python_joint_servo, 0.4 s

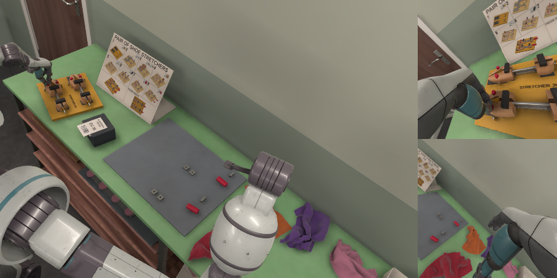R joints 31 67 47 108 75 -111 1, 461 -674 458, 0 0 -100, 100 0 0, 119, tips 21 -14 152, 30 130 154, 6 130 155. L joints 120 70 -122 91 -114 30 -141, 768 526 77, 6 0 -100, -100 -1 -6, 0, tips 21 -51 153, 28 -65 155, 9 -55 80. Torso joints 482. Base. Camera -178 -718 1303, 64 22 -74, 45 -88 13
right.servo_j([0.534, 1.172, 0.826, 1.881, 1.308, -1.932, 0.010])
right.gripper.move(0.119)
right.move_thumb(0.021, -0.014, 0.152)
right.move_index(0.030, 0.130, 0.154)
right.move_middle(0.006, 0.130, 0.155)
left.servo_j([2.093, 1.218, -2.122, 1.584, -1.997, 0.517, -2.456])
left.gripper.move(0.000)
left.move_thumb(0.021, -0.051, 0.153)
left.move_index(0.028, -0.065, 0.155)
left.move_middle(0.009, -0.055, 0.080)
torso.move(0.482)
base.move(0.000, 0.000, 0.000)

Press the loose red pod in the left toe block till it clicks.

right.servo_j([0.539, 1.180, 0.818, 1.880, 1.313, -1.927, 0.017])
left.servo_j([2.090, 1.215, -2.123, 1.580, -1.982, 0.521, -2.470])
left.move_thumb(0.024, -0.076, 0.144)
left.move_index(0.030, -0.041, 0.145)
left.move_middle(0.009, -0.055, 0.082)
torso.move(0.481)
base.move(0.000, 0.000, -0.001)
